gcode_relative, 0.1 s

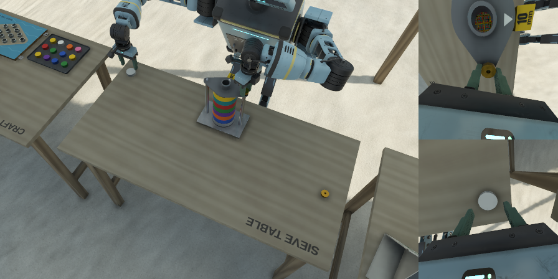R 367 -559 58, 0 0 -100, 0 -100 0, 66. L 443 89 259, 0 0 -100, -95 31 0, 29. Base. Camera 1266 298 1241, -48 -21 -85, -42 91 1

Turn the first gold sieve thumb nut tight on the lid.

T2 G91 G1 X0.4 Y-0.6 Z0.0 A0.2 B0.2 C-11.8 S0.0
